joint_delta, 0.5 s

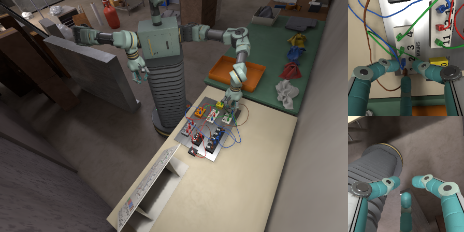R joints 127 30 -104 104 -92 106 -54, 436 -120 354, 0 0 -100, 0 -100 0, 23, tips 0 -19 146, 17 9 147, -17 10 147. L joints 105 50 -116 77 -107 93 -110, 559 409 156, 1 3 -100, -26 -96 -3, 24, tips 0 20 147, 17 -10 147, -17 -10 147. Torso joints 390. Base. Camera 1173 82 947, -60 -4 -80, 7 99 -10

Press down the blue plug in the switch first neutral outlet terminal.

R500500500500500500500501t500500500i500500500m500500500 L506505495521502492408501t500500500i500500500m500500500 B500500500
